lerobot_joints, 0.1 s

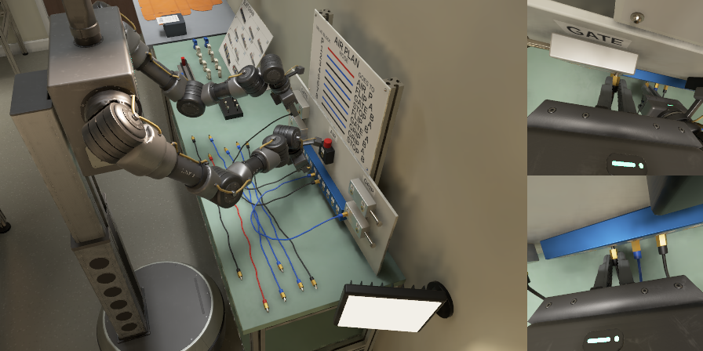R joints 33 -7 -32 61 -14 -68 48, 634 -4 68, 40 13 -91, 1 -99 -14, 12. L joints 33 -1 -25 91 13 -100 12, 637 128 224, 41 1 -91, 1 -100 0, 11. Torso joints 940. Base. Camera 146 -1047 1177, 22 67 -71, 95 -31 0
{"right_j1.pos": 32.7, "right_j2.pos": -6.7, "right_j3.pos": -31.6, "right_j4.pos": 61.3, "right_j5.pos": -13.8, "right_j6.pos": -67.8, "right_j7.pos": 47.8, "right_grip.pos": 11, "left_j1.pos": 33.4, "left_j2.pos": -1.1, "left_j3.pos": -24.8, "left_j4.pos": 90.9, "left_j5.pos": 13.4, "left_j6.pos": -100.3, "left_j7.pos": 12.1, "left_grip.pos": 10, "t1.pos": 939.6, "forward.pos": 0.0, "left.pos": 0.0, "turn_left.pos": 0.0}

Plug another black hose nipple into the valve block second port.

{"right_j1.pos": 34.0, "right_j2.pos": -6.9, "right_j3.pos": -31.8, "right_j4.pos": 58.9, "right_j5.pos": -13.2, "right_j6.pos": -65.9, "right_j7.pos": 47.6, "right_grip.pos": 0, "left_j1.pos": 34.0, "left_j2.pos": -1.6, "left_j3.pos": -24.1, "left_j4.pos": 89.1, "left_j5.pos": 13.3, "left_j6.pos": -98.7, "left_j7.pos": 11.7, "left_grip.pos": 0, "t1.pos": 939.7, "forward.pos": 0.0, "left.pos": 0.0, "turn_left.pos": 0.0}
